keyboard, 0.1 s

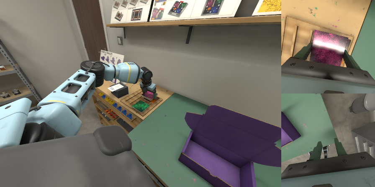R 417 349 -82, 3 100 2, 61 0 -80, 40. L 69 438 633, 19 96 22, 77 -1 -63, 95. Base. Head 53 34. Camera 485, 0 56 83, 100 0 0

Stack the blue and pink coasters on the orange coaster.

L> d4 f2 s3 x10
